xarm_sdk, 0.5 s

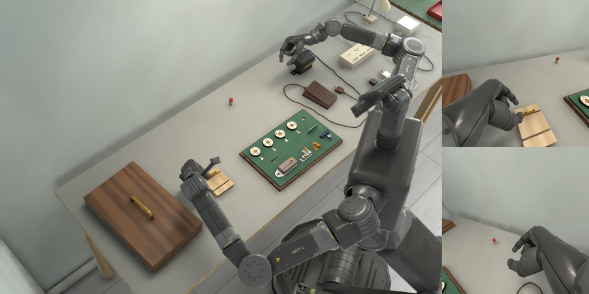R 482 -418 182, 14 69 -71, 98 -20 0, 7, tips 15 31 124, 15 63 125, 6 43 74, -10 40 66, -22 39 60. L 575 147 79, -24 -52 -82, -91 42 0, 8, tips 15 -30 124, 15 -63 125, 6 -44 74, -10 -40 66, -21 -39 60. Base. Camera 191 958 1406, 23 -56 -80, -91 -41 3
right.set_servo_cartesian([481.5, -417.7, 181.8, 179.9, -45.1, 78.4])
right.set_gripper_position(62)
right.move_thumb(15.2, 30.9, 124.4)
right.move_index(15.3, 62.7, 125.4)
right.move_middle(6.5, 43.1, 73.7)
right.move_ring(-9.6, 39.9, 66.0)
right.move_little(-21.7, 39.2, 59.7)
left.set_servo_cartesian([574.6, 147.1, 79.1, -179.9, -35.0, -114.7])
left.set_gripper_position(74)
left.move_thumb(15.2, -30.1, 124.1)
left.move_index(15.4, -63.1, 125.4)
left.move_middle(6.4, -43.9, 74.2)
left.move_ring(-9.9, -40.4, 66.2)
left.move_little(-21.5, -39.2, 60.0)
base.move(0.0, 0.0, 0.0)

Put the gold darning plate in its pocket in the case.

right.set_servo_cartesian([481.4, -417.7, 181.7, 180.0, -45.1, 78.3])
right.set_gripper_position(60)
right.move_thumb(15.2, 30.8, 124.4)
right.move_index(15.1, 62.6, 125.4)
right.move_middle(6.4, 43.3, 73.0)
right.move_ring(-9.7, 39.9, 66.0)
right.move_little(-21.6, 39.2, 59.7)
left.set_servo_cartesian([563.2, 126.6, 52.1, -180.0, -35.0, -115.1])
left.set_gripper_position(45)
left.move_thumb(15.2, -32.1, 124.1)
left.move_index(15.4, -60.1, 124.4)
left.move_middle(6.4, -43.0, 73.7)
left.move_ring(-10.2, -40.0, 66.4)
left.move_little(-21.1, -39.7, 59.3)
base.move(-0.1, -0.1, 0.0)
